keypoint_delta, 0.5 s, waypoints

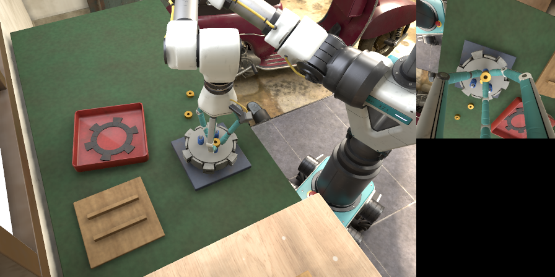R 30 685 488, 0 100 0, -97 1 -24, 18, tips 0 -15 199, 14 8 199, -13 8 199. Camera 787, 1 81 59, 100 -2 0

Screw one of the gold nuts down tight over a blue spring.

R500500501474499469525499528t500513495i483491494m515490494
